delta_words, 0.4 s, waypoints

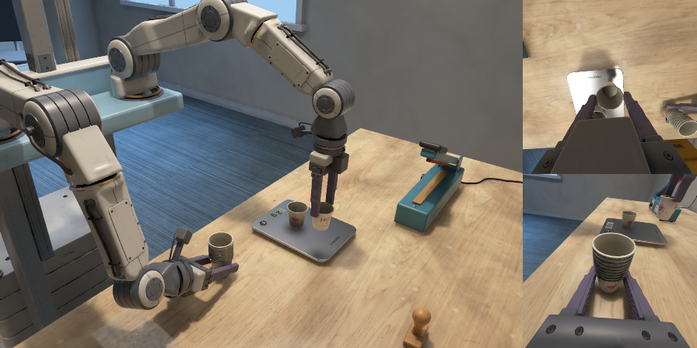R -73 606 695, 50 42 75, 83 0 -55, 46. L 144 499 766, 0 100 0, -63 0 -78, 52. Camera 632, 1 48 88, 100 -2 0

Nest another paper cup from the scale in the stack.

R right 0 tipaway 0 close 1 L left 97 up 30 near 33 tipaway 0 close 1
